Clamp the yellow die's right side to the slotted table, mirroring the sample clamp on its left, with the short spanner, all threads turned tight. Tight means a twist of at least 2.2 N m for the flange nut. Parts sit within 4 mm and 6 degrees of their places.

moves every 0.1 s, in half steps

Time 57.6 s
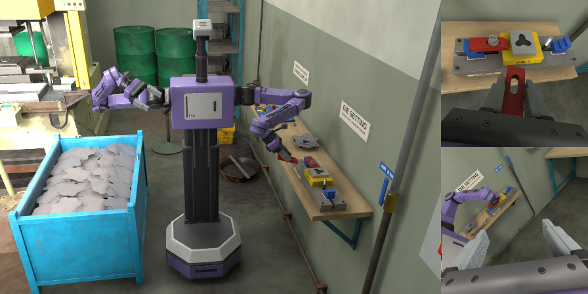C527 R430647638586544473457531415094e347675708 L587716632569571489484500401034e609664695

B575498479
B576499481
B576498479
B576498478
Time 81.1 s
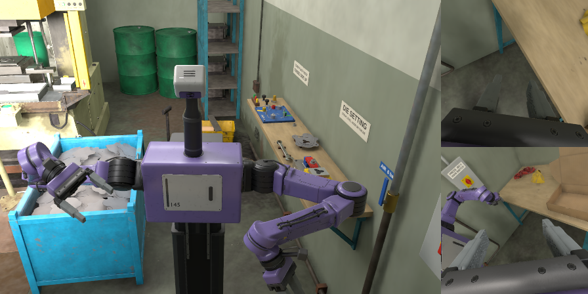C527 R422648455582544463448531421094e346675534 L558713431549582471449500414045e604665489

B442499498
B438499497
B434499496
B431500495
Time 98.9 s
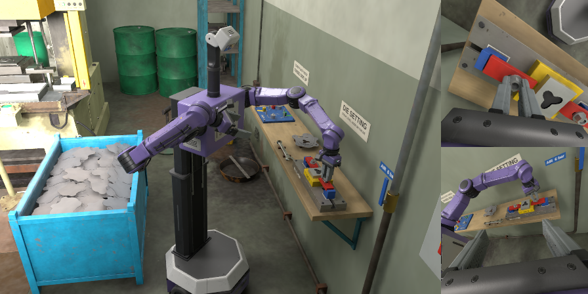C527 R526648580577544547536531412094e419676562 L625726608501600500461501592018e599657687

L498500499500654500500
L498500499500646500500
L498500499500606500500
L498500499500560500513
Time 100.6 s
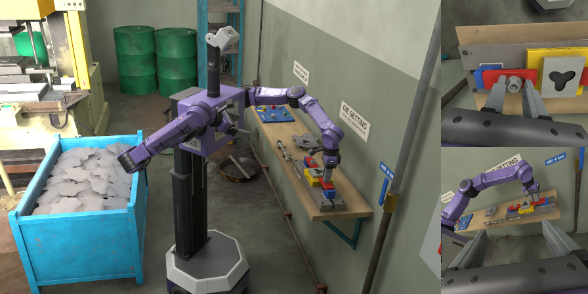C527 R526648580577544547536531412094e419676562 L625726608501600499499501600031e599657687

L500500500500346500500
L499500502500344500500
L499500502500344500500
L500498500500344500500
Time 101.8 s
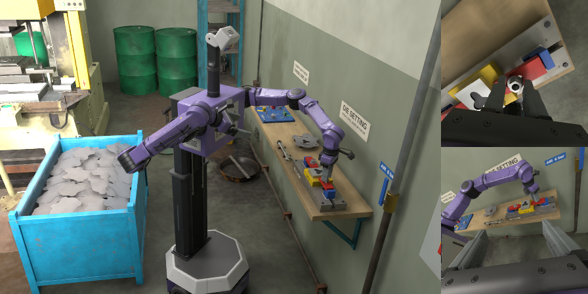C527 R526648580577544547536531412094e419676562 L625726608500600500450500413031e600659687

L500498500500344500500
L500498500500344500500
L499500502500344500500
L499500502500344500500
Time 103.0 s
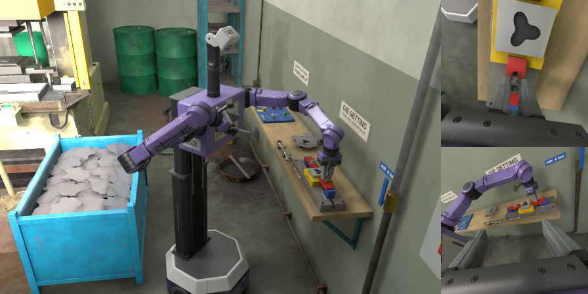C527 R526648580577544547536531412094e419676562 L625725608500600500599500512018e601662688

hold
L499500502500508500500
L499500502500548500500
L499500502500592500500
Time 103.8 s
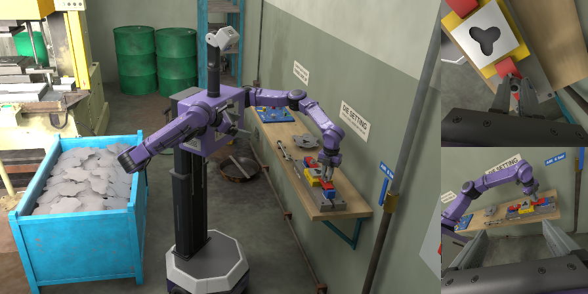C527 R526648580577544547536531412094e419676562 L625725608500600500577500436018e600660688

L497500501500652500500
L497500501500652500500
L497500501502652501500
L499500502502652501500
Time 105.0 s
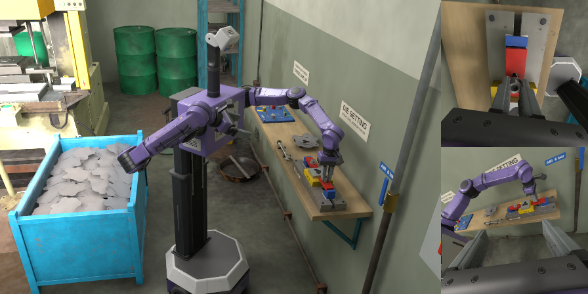C527 R526648580577544547536531412094e419676562 L625726608500600500401500510018e600657687

L502500501500654500500
L502500501500652500500
L502500501500652500500
L502500501500652500500
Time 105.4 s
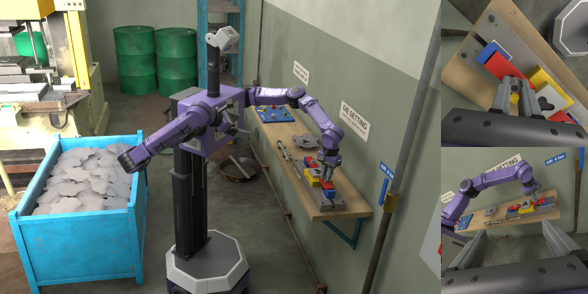C527 R526648580577544547536531412094e419676562 L625726608500600500443500582018e599657687

L502500501501652498500
L502500501501644498500
L502500501501606498500
L502500501500560500513
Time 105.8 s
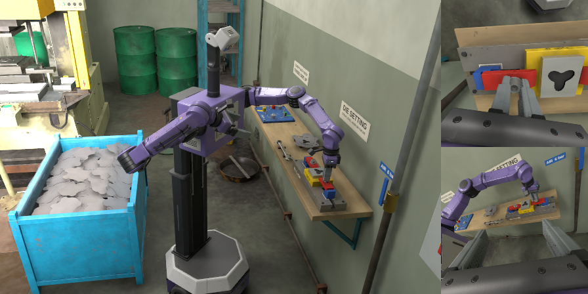C527 R526648580577544547536531412094e419676562 L625726608500600500518500598018e599656687

hold
hold
hold
hold
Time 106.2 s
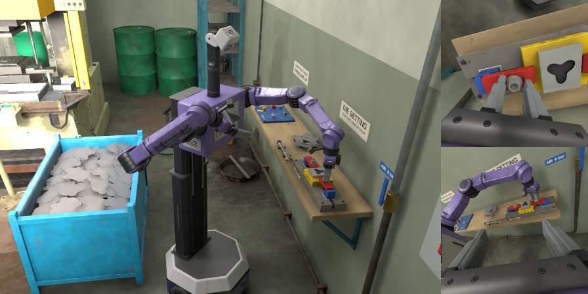C527 R526648580577544547536531412094e419676562 L625726608500600500528500596031e599656687

hold
hold
hold
L500500500500452500500
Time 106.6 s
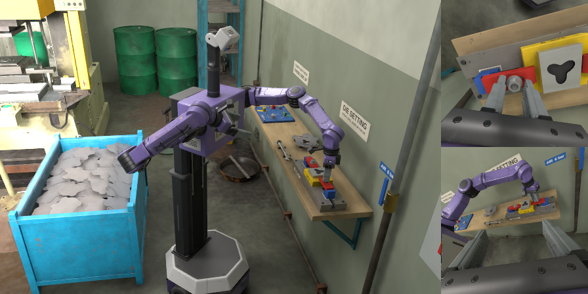C527 R526648580577544547536531412094e419676562 L625726608500600500527500596031e599656687

L500500500500402500500
L500500500500364500500
L500500500500350500500
L500500500500346500500
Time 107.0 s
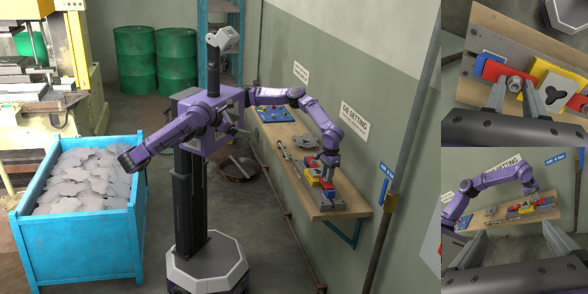C527 R526648580577544547536531412094e419676562 L625726608500600500457500590031e599657687

L500500500500344500500
L500500500500344500500
L500500500501344498500
L500500500501346498500
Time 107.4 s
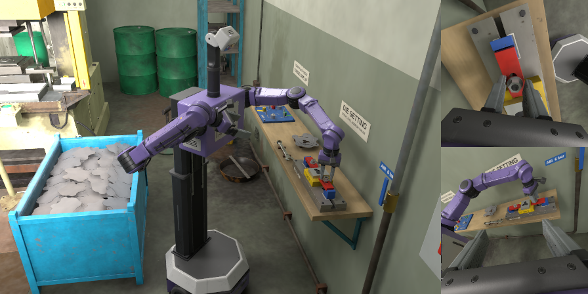C527 R526648580577544547536531412094e419676562 L625726608500600500403500525031e599657687

L500500500500346500500
L499500502500344500500
L499500502500344500500
L499500502500344500500
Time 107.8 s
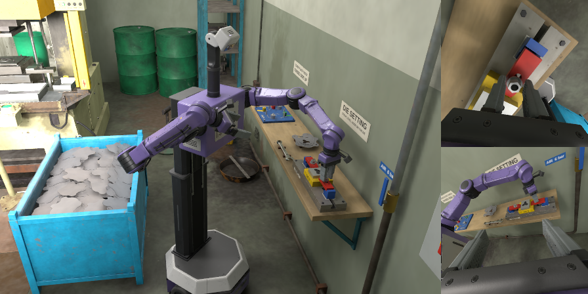C527 R526648580577544547536531412094e419676562 L625726608500600501418500442031e600658687

L500500500500344500500
L500498500500344500500
L500498500500344500500
L500498500500344500500
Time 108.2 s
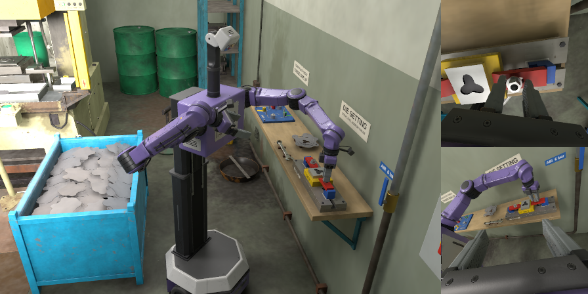C527 R526648580577544547536531412094e419676562 L625726608499600500492500400031e600659687

L500500500500344500500e505514504
L500500500500346500500
L500502500500346500500
L500500500500344500500
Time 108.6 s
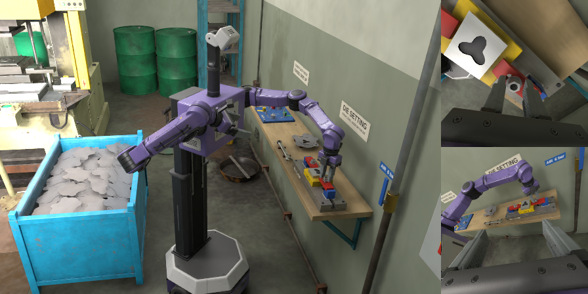C527 R526648580577544547536531412094e419675562 L625726608500600500571500430031e601661688

L499500502502344501500
L499500502500344500500
L500500500500352500500
L500500500500392500500
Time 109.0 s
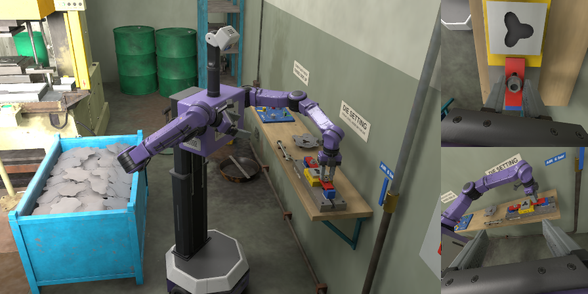C527 R526648580577544547536531412094e419675562 L625726608500600499600500507031e601662688

L500500500500440500480
hold
hold
hold
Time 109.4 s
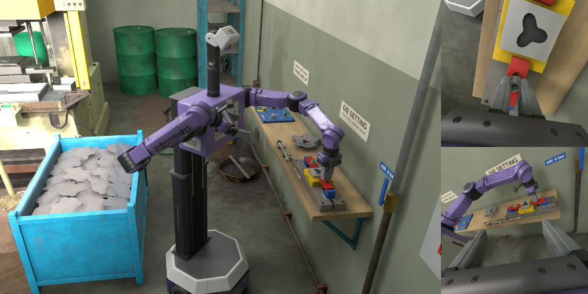C527 R526648580577544547536531412094e419675562 L625726608500600500597500524019e601663688

L500500500500508500500
L500500500500548500500
L500500500500594500500
L500500500500632500500
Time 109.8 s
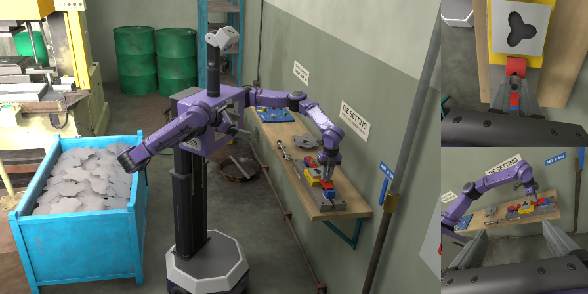C527 R526648580577544547536531412094e419675562 L625726608500600500600500494018e601662688

L500500500500648500500
L500500500500652500500
L502500501500654500500
L502500501500654500500
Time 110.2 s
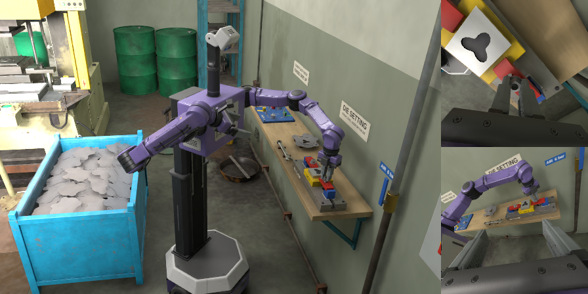C527 R526648580577544547536531412094e419675562 L625726608499600500561500421018e601661688

L502500501500656500500
L502500501501656498500
L502500501501656498500
L502500501501656498500
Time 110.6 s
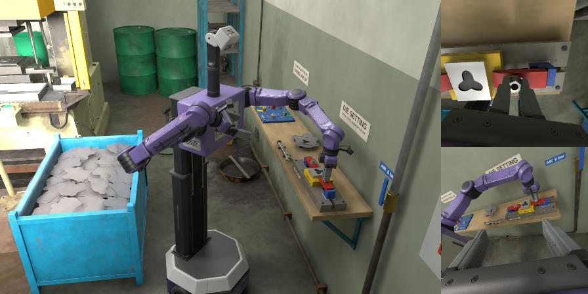C527 R526648580577544547536531412094e419675562 L625726608499600501478500402018e600660687

L502500501500656500500
L502500501500654500500
L502500501500654500500
L502500501498654499500
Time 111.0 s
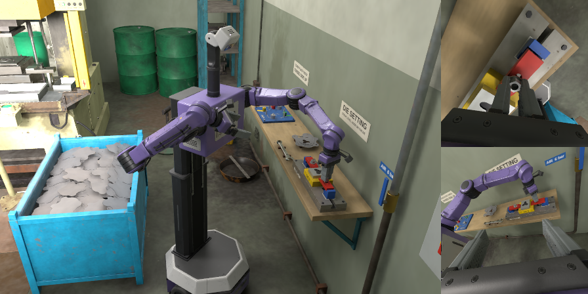C527 R526648580577544547536531412094e419675562 L625726608500600501412500453018e600659687

L502500501498656499500
L502500501498656499500
L502500501501656498500
L500500500501656498500
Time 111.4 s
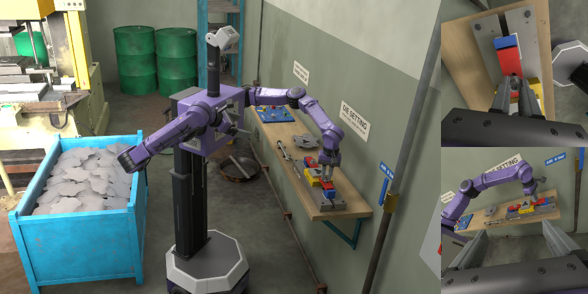C527 R526648580577544547536531412094e419675562 L625726608500600500407500538018e600658687

L500500500501656498500
L500500500500654500500
L500500500500654500500
L500500500500654500500
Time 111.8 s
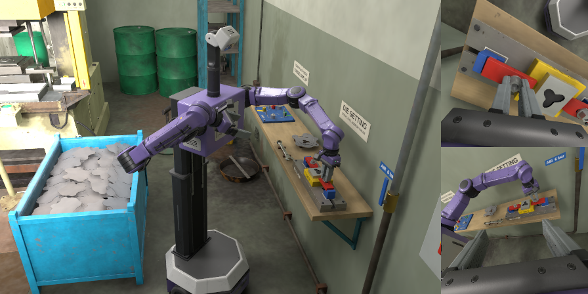C527 R526648580577544547536531412094e419675562 L625726608501600500469500595018e600657687

L500500500500648500500
L500500500500608500500
L500500500500560500513
L500500500500524500500
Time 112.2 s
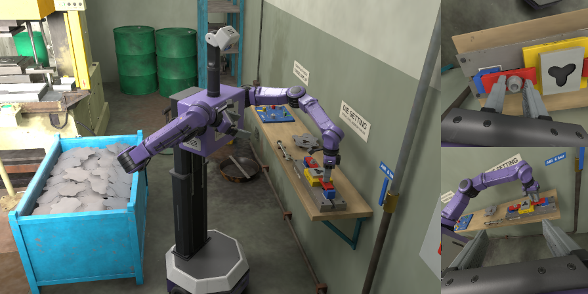C527 R526648580577544547536531412094e419675562 L625726608500600499525500597031e600656687

hold
hold
hold
hold
L500500500500452500500
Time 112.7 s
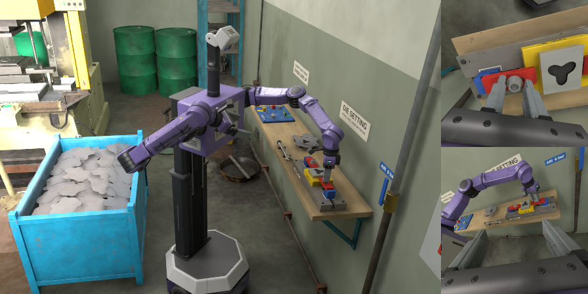C527 R526648580577544547536531412094e419675562 L625726608500600500526500597031e599656687

L500500500500402500500
L500500500500364500500
L500500500500350500500
L499500502500346500500
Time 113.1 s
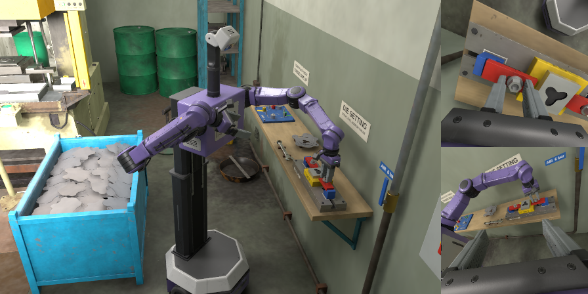C527 R526648580577544547536531412094e419675562 L625726608501600500456500590031e599657687

L499500502500346500500
L501500503500344500500
L500500500500344500500
L500500500500344500500
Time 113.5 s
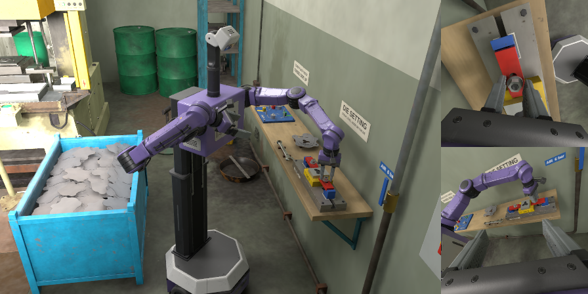C527 R526648580577544547536531412094e419675562 L625726608500600500403500524031e600657687

L500500500500346500500
L500500500500344500500
L500500500500344500500
L500500500500344500500
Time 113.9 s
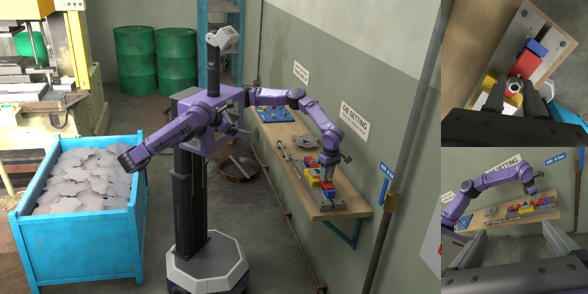C527 R526648580577544547536531412094e419675562 L625726608500600501419500441031e600658687

L500498500500344500500
L500498500501344498500
L499500502501344498500
L499500502500346500500
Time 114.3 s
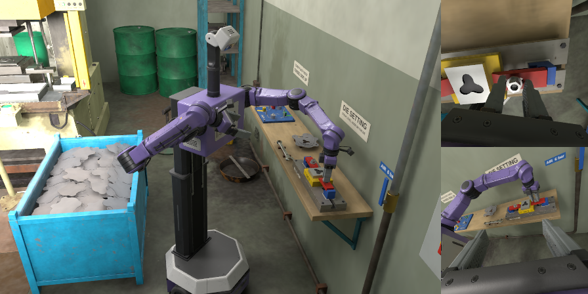C527 R526648580577544547536531412094e419675562 L625726608500600500494500400031e600659687

L500500500500346500500
L500500500500344500500
L500500500500344500500
L500500500500344500500
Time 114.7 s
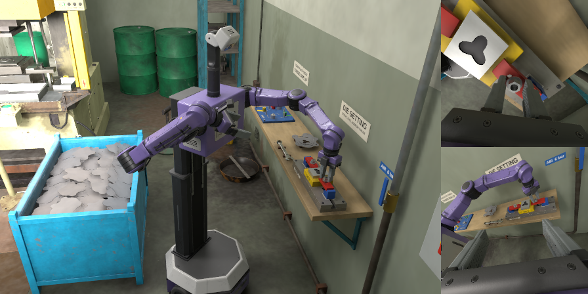C527 R526648580577544547536531412094e419675562 L625726608500600500572500431031e600660687

L500500500500344500500
L500500500500344500500
L500500500500352500500
L500500500500394500500
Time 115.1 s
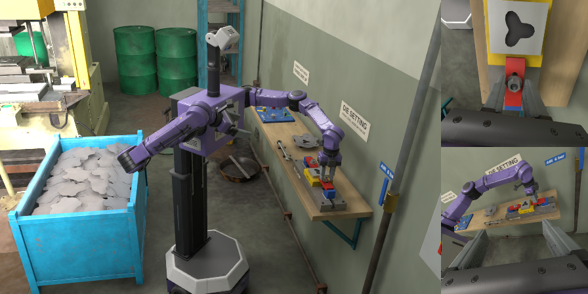C527 R526648580577544547536531412094e419675562 L625726608500600500600500509031e601662688

L499500502500440500480
hold
hold
hold
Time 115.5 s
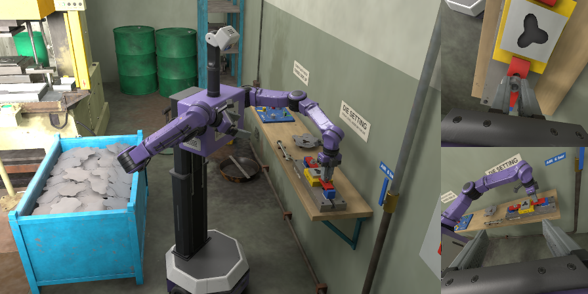C527 R526648580577544547536531412094e419675562 L625726608500600500597500525019e601662688

L500500500500508500500
L500500500500548500500
L500500500500596500500
L500500500500632500500
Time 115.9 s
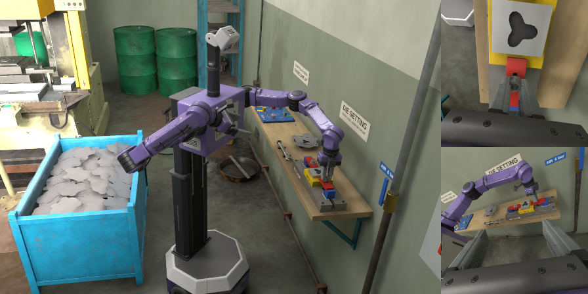C527 R526648580577544547536531412094e419675562 L625726608500600500600500495018e601662688

L500500500500648500500
L500500500500654500500
L500500500500656500500
L500500500500656500500
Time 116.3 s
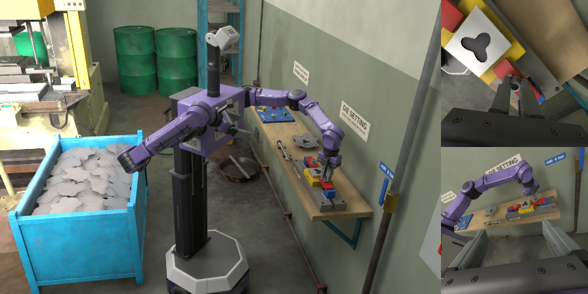C527 R526648580577544547536531412094e419675562 L625726608499600500561500421018e600660688

L500500500500656500500
L502500501500656500500
L502500501500656500500
L502500501500656500500
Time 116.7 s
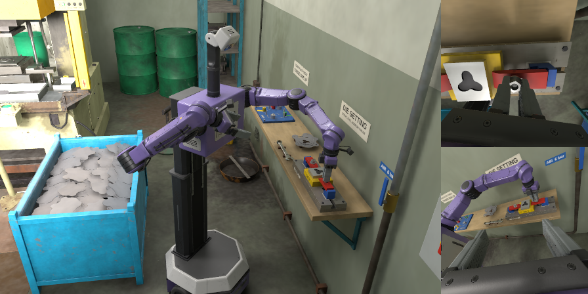C527 R526648580577544547536531412094e419675562 L625726608499600500479500402018e600659687

L502500501500656500500
L502500501498656499500
L502500501498656499500
L502500501498656499500
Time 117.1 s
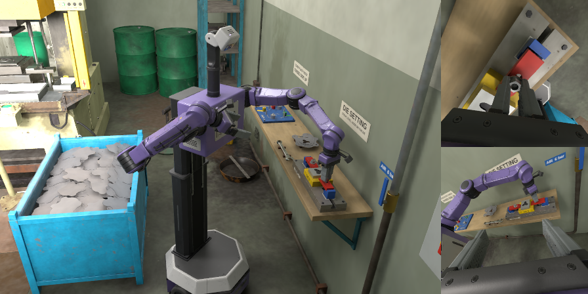C527 R526648580577544547536531412094e419675562 L625726608499600500412500453018e600658687

L502500501501656498500
L503500499501656498500
L501500498501656498500
L501500498498656499500
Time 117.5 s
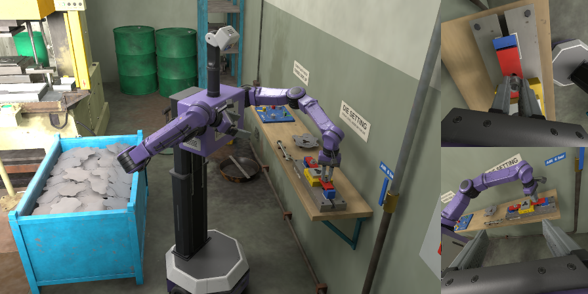C527 R526648580577544547536531412094e419675562 L625726608500600501407500538018e599657686

L500500500498656499500
L500500500500656500500
L500500500500656500500
L500500500500656500500
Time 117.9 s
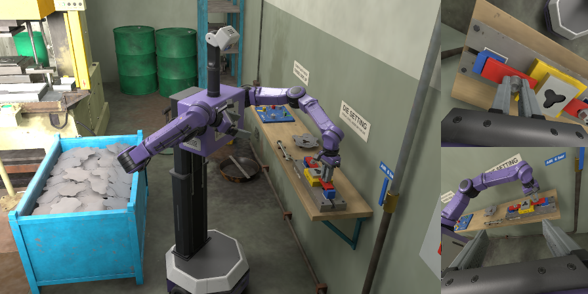C527 R526648580577544547536531412094e419675562 L625726608500600500470500595018e600657687

L500500500500648500500
L500500500500608500500
L500500500500560500513
L500500500500524500500
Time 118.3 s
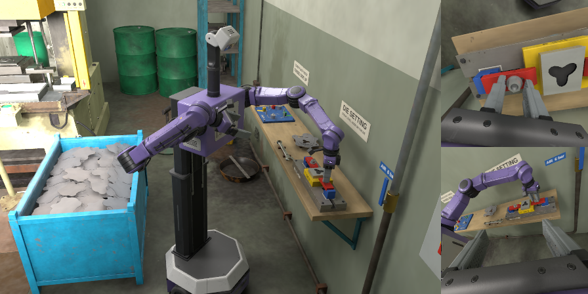C527 R526648580577544547536531412094e419675562 L625727608500600499526501597031e599656687

hold
hold
hold
hold
L499500502500452500500
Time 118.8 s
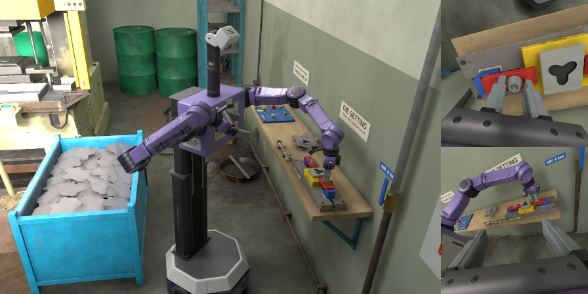C527 R526648580577544547536531412094e419675562 L625727608500600499527501596031e599656687

L499500502500404500500
L499500502500364500500
L500500500500350500500
L500498500500346500500
